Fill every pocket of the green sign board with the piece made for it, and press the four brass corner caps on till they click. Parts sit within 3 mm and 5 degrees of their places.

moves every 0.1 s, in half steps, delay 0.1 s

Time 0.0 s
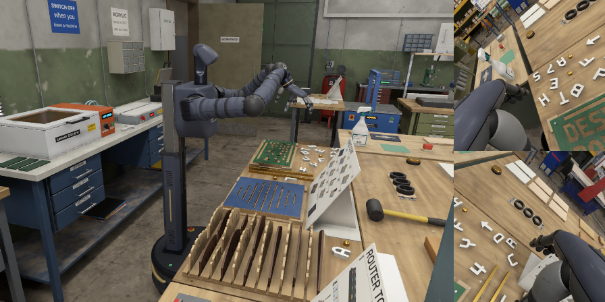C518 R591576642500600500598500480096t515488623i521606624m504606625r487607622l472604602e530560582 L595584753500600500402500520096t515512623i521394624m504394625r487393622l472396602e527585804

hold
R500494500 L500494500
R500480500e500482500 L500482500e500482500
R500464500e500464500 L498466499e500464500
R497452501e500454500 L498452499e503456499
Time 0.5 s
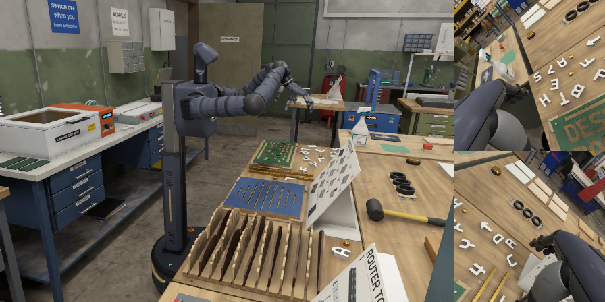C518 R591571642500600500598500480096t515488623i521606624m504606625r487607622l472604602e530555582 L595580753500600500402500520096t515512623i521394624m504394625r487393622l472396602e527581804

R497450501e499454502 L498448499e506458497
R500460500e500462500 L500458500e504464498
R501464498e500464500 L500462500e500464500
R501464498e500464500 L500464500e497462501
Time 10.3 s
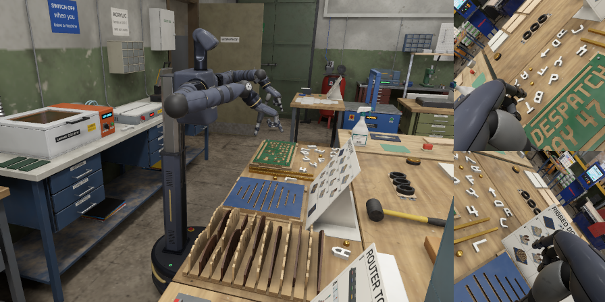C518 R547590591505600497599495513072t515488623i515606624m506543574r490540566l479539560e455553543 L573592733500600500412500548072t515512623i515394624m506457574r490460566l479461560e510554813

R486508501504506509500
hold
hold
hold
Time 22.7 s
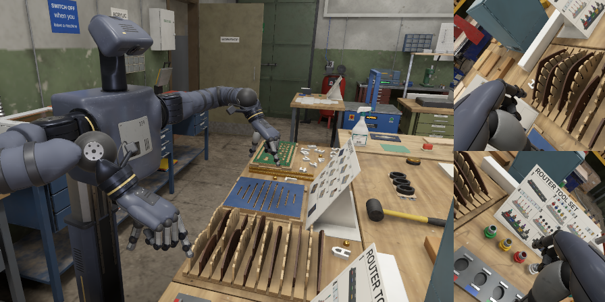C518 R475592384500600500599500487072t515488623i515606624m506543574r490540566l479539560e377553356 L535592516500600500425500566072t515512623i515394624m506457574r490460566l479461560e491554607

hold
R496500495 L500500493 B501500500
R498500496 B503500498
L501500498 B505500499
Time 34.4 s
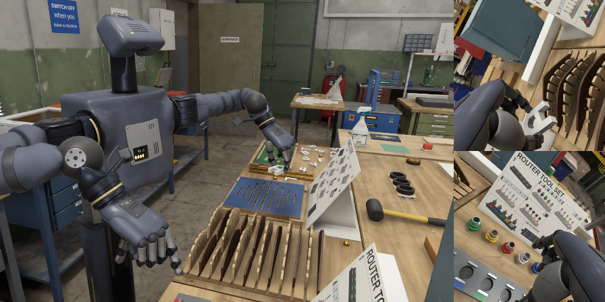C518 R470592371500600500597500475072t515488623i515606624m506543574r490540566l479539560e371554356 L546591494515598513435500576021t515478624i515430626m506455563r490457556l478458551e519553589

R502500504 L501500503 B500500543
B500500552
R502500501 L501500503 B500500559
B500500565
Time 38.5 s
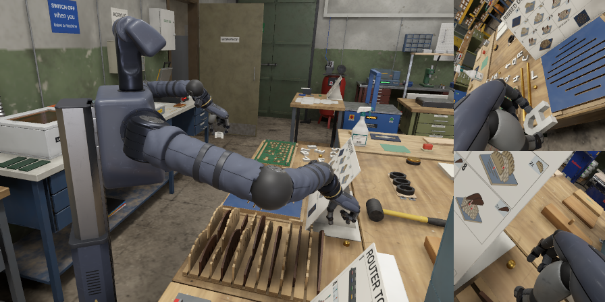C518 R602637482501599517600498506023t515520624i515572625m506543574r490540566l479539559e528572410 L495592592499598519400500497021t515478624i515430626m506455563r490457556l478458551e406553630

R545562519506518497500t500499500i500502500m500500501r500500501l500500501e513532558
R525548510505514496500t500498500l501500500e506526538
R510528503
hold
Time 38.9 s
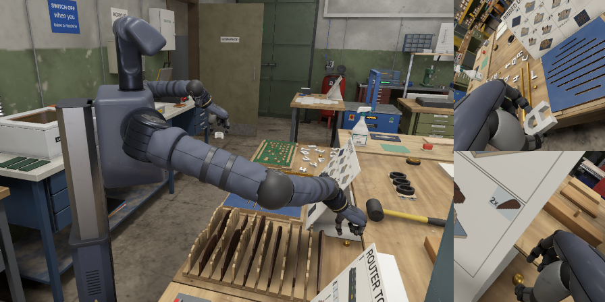C518 R608648485504598520600497496024t515519624i515574625m506543574r490540566l479539560e530578419 L495592592499598519400500497021t515478624i515430626m506455563r490457556l478458551e406553630

hold
hold
R499514497t500504500i500497500
R499526497499502502500t500505500i500496500
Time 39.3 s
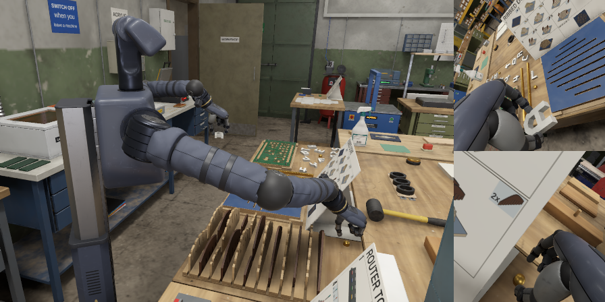C518 R608649485505598520600496495024t515520624i515574625m506543575r490540566l479539560e529578419 L495592592499598519400500497021t515478624i515430626m506455563r490457556l478458551e406553630

R499530497
R501524498t500504500i500496500
R500518500t500504500i500496500
R499514502
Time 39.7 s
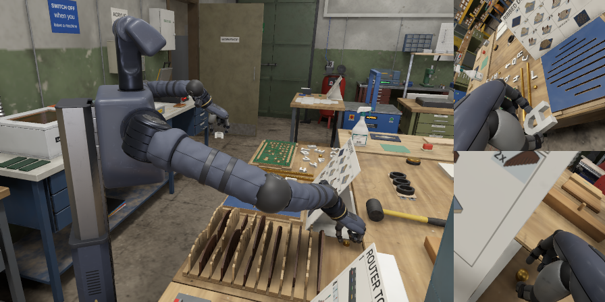C518 R608655485504598519600497495016t515525624i516569625m506543575r490540566l479539560e529581421 L495592592499598519400500497021t515478624i515430626m506455563r490457556l478458551e406553630

R500510500t499504500i499496500
R500504500i499496500
Rt500504500i500496500
Rt500504500i500495500
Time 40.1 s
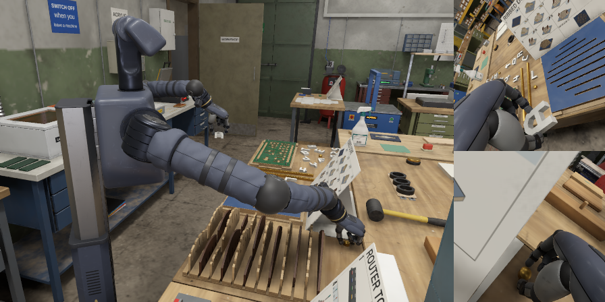C518 R608656485504598519600497495010t515529624i515565625m506543575r490540566l479539560e529582422 L495592592499598519400500497021t515478624i515430626m506455563r490457556l478458551e406553630

Rt500504500i500495500
Rt500501500i500499500
Rt501505498i501495498m500500499r500500499l500500499
R500500500t501509497i502491497m500500497r500500497l500500497
R500488500t501511497i502489497
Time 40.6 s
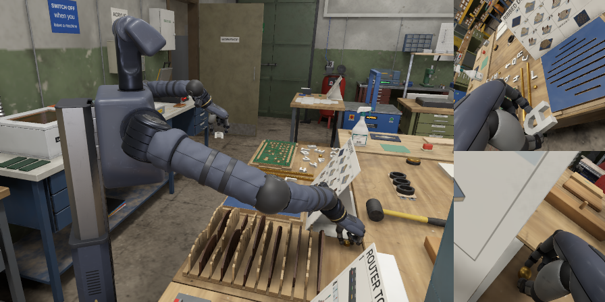C518 R608656485504598519600497495008t515530624i515563625m506543574r490540566l479539559e529582422 L495592592499598519400500497021t515478624i515430626m506455563r490457556l478458551e406553630

R500472500i501490497m500500497r500500497l501500497
R499448497500496500500t501511497m500500497r500500497l501501497
R494428494500490500500m500500497r500500497
R480408482500484500500m500500497r500500497l500500498e495448444
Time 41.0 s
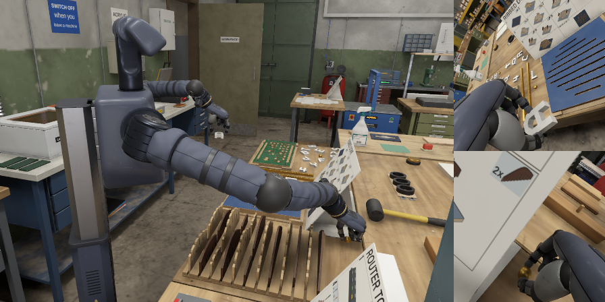C518 R608648484504598520600497497007t515531624i515562625m506544570r490540561l479540555e529577417 L495592592499598519400500497021t515478624i515430626m506455563r490457556l478458551e406553630

R464398466501478503500m500500497r500500497l500500498e486442425
R444410445501476503500e467448405
R425430429501476503500m500500497r500501498l500501498e451456396
R414446421501474503500
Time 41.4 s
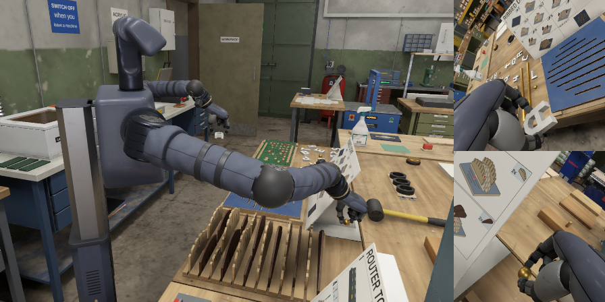C518 R601630478501598520599497510007t515531624i515562625m506544567r490540559l479540553e526568404 L495592592499598519400500497021t515478624i515430626m506455563r490457556l478458551e406553630

R411456419501474503500m500500497l500501499
R411456421499474502500m500501498r499501499l500501499
R409454425498474503500
R405446441500474504500
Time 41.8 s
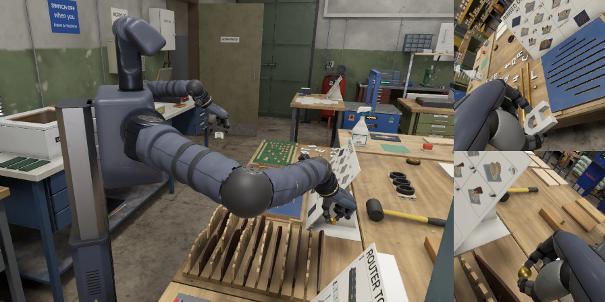C518 R580618458496598519595498531007t515531624i515562625m506544563r490541557l478541551e505560377 L495592592499598519400500497021t515478624i515430626m506455563r490457556l478458551e406553630

R400438461501476503500m500501499r500502499
R398428485501476503500
R400426505500476504500
R415432516498476503500
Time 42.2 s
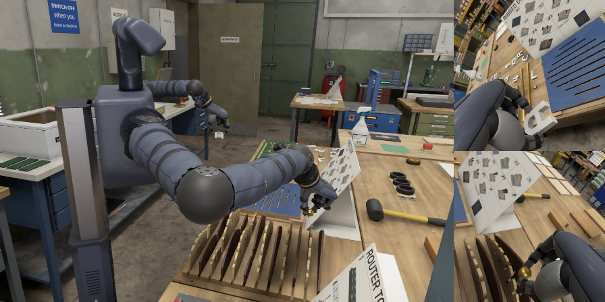C518 R558604452492598518588499547008t515531624i515562625m506545562r490543556l478541551e490555367 L495592592499598519400500497021t515478624i515430626m506455563r490457556l478458551e406553630

R430442517499480502500
R449458512501486503500
R465472508501490503500
R484486504
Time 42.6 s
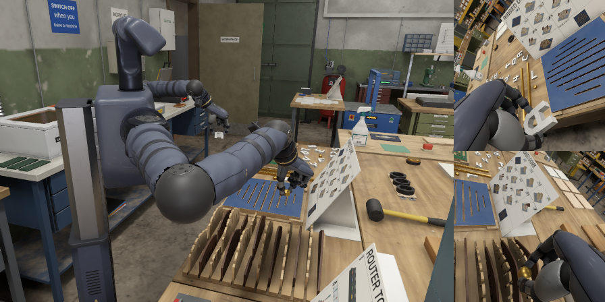C518 R544593454489598516582500558008t515531624i515562625m506546562r490543556l478541551e486554365 L495592592499598519400500497021t515478624i515430626m506455563r490457556l478458551e406553630

hold
hold
R500500500
hold
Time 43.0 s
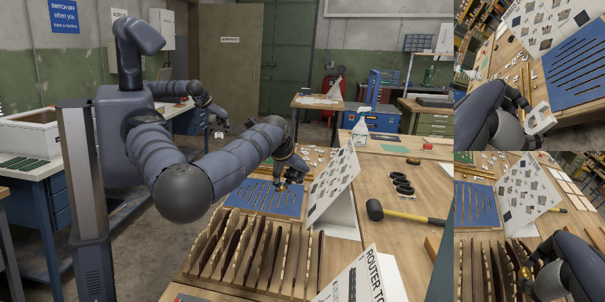C518 R543591455488598516581500559008t515531624i515562625m506546562r490543556l478541551e486554365 L495592592499598519400500497021t515478624i515430626m506455563r490457556l478458551e406553630

B500500503
B500500507
hold
B500500503
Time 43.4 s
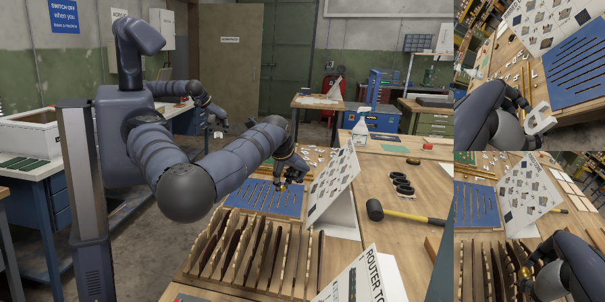C518 R543591456488598516580500560008t515531624i515562625m506546562r490543556l478541551e487554366 L494592593499598519400500496021t515478624i515430626m506455563r490457556l478458551e404553629

B500500502
B500500504
B500500505
B500500506
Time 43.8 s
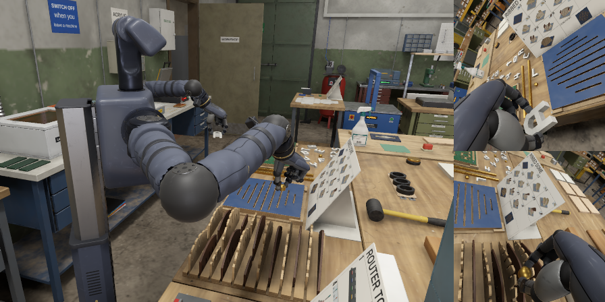C518 R543592458488598516579500561008t515531624i515562625m506546562r490543556l478541551e488554367 L492592594499598519400500494021t515478624i515430626m506455563r490457556l478458551e403553629

B500500508
B500500509
B500500510
B500500512
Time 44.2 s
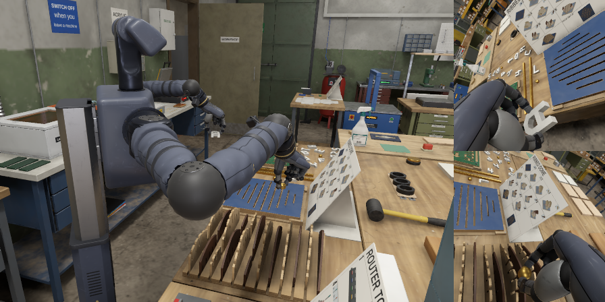C518 R544591460487598516578500562008t515531624i515562625m506546562r490543556l478541551e491554368 L490592595499598519400500492021t515478624i515430626m506455563r490457556l478458551e400553629

B500500513
B500500514
B500500515
B500500516
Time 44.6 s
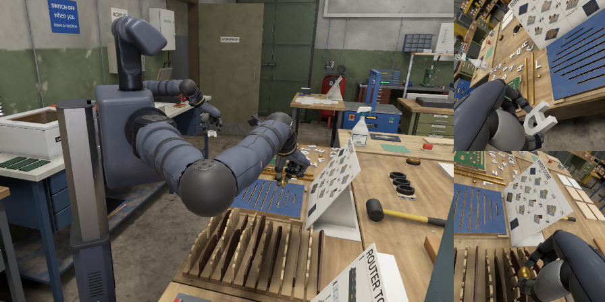C518 R545591466487598515575500566008t515531624i515562625m506546562r490543556l478541551e497554372 L485592599498598519401500488021t515478624i515430626m506455563r490457556l478458551e393553628

B500500516
B500500516
B500500517
B500500517
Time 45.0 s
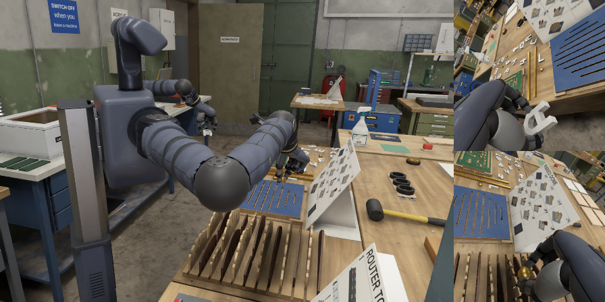C518 R546591472486598515572500569008t515531624i515562625m506546562r490543556l478541551e501554375 L480592601497598519401500483021t515478624i515430626m506455563r490457556l478458551e388553627

B500500518
B500500518
B500500518
B500500517
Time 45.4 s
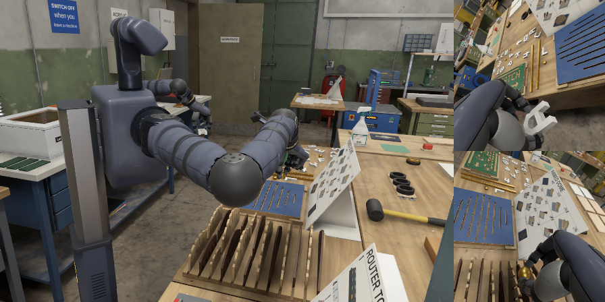C518 R547591480485598514568500573008t515531624i515562625m506546562r490543556l478541551e508554381 L473592605496598519403500477021t515478624i515430626m506455563r490457556l478458551e379553624

B500500517
B500500516
B500500516
B500500515
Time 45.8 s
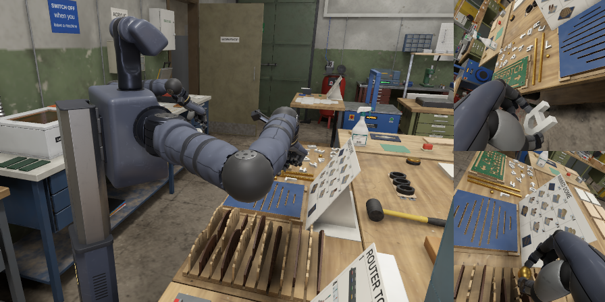C518 R547591486484598513564500577008t515531624i515562625m506546562r490543556l478541551e514554385 L467592607495598519404500473021t515478624i515430626m506455563r490457556l478458551e372553622

B500500514
B500500513
B500500512
B500500511
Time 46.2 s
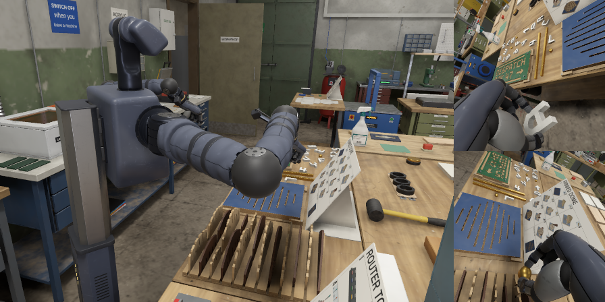C518 R547591491484598512561500579008t515531624i515562625m506546562r490543556l478541551e518554389 L463592609494598518405500469021t515478624i515430626m506455563r490457556l478458551e367553620

B500500509
B500500508
B500500507
B500500506
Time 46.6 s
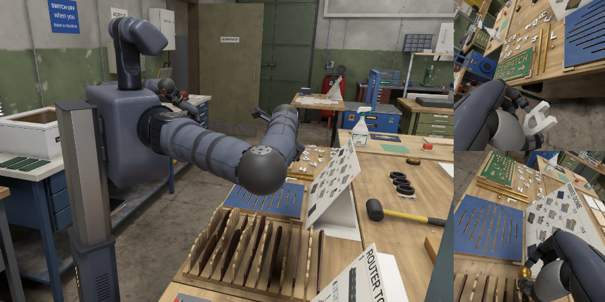C518 R547591495484598512559500581008t515531624i515562625m506546562r490543556l478541551e520554392 L460592610493598518406500466021t515478624i515430626m506455563r490457556l478458551e363553619

B500500504
hold
hold
hold
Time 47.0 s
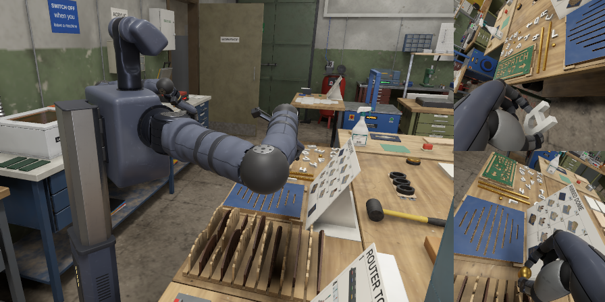C518 R547591496483598512558500581008t515531624i515562625m506546562r490543556l478541551e521554393 L459592611493598518406500466021t515478624i515430626m506455563r490457556l478458551e362553619

hold
hold
hold
Rt500510497i502489497
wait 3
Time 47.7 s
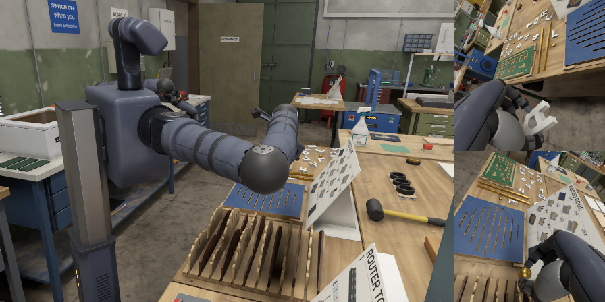C518 R547591495483598512558500581008t514531624i516562625m506545562r490543556l478541551e521554393 L459592611493598518406500466021t515478624i515430626m506455563r490457556l478458551e362553619

hold
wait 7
B498500500
B490500500
B477500500
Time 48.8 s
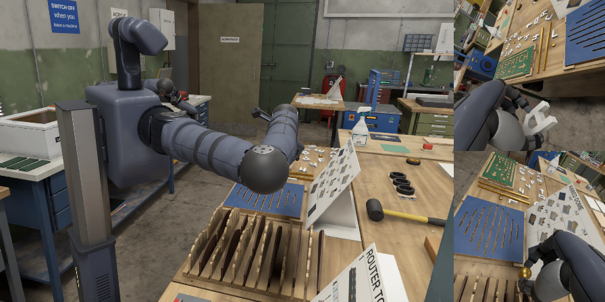C518 R547592495483598512558500581008t514531624i516562625m506545562r490543556l478541551e519554392 L458592611493598518406500466021t515478624i515430626m506455563r490457556l478458551e361553618

Rt502511497 B470500500
B474500500
B487500500
B497500501
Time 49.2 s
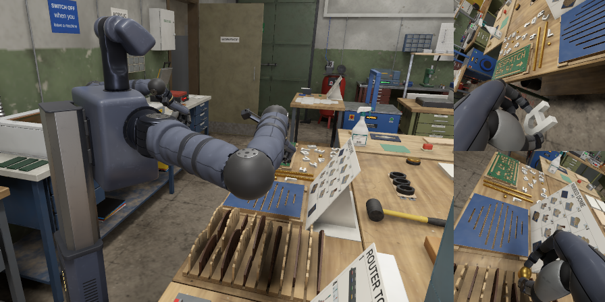C518 R536591487484598512558499581008t515531624i516562625m506545562r490543556l478541551e511554385 L448591603494598519406501466021t515478624i515430626m506455563r490457556l478458551e353553611

B501500503
B501500505
B500500506
B500500508
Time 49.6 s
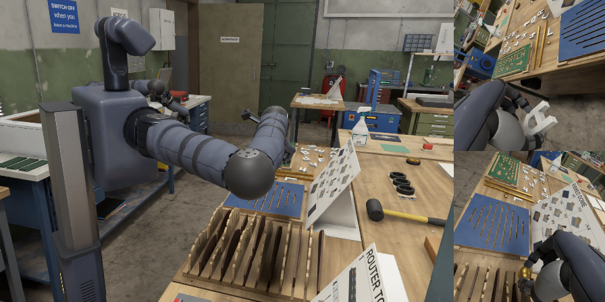C518 R539592490483598511558501582008t515531624i516562625m506545562r490543556l478541551e512554386 L450592605493598518406499465021t515478624i515430626m506455563r490457556l478458551e352553611

B500500510
B500500511
B500500512
B500500513
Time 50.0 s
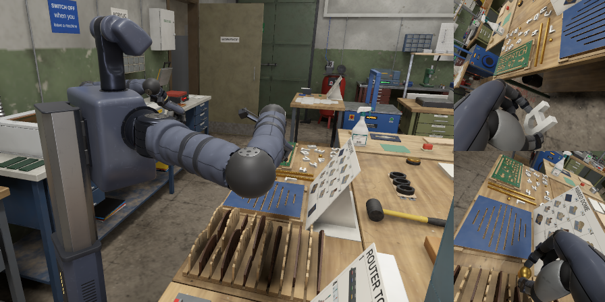C518 R538592494483598511555500583008t515531624i516562625m506545562r490543556l478541551e516554390 L445592605493598518407500462021t515478624i515430626m506455563r490457556l478458551e347553609

B500500515
B500500515
B500500516
B500500517
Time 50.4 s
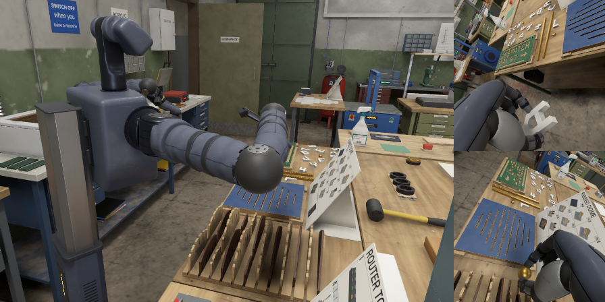C518 R537591499483598510551500586008t515531624i516562625m506545562r490543556l478541551e520554395 L439591606492598518409500458021t515478624i515430626m506455563r490457556l478458551e342553606

B500500518
B500500517
B500500517
B500500517
